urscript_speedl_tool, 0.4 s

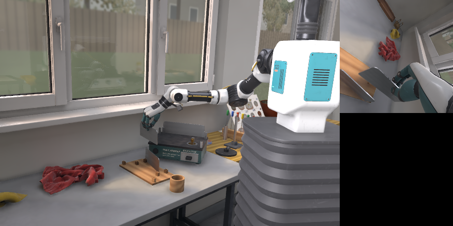R -93 419 1499, -24 94 26, -85 -7 -53, 0, tips 15 40 124, 24 53 126, 6 54 125, -10 41 59, -21 39 54. Base. Camera 1394, 1 22 98, 100 -4 0

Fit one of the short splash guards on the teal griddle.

speedl(in_tool([-0.137, -0.107, 0.009, 0.23, -0.06, 0.67]), a=5)
rq_move(255)
set_thumb([0.000, 0.000, 0.000])
set_index([0.000, 0.000, 0.000])
set_middle([0.000, 0.000, 0.000])
set_ring([0.000, 0.000, 0.000])
set_little([0.000, 0.000, 0.000])
set_base([0.000, 0.000, 0.000])
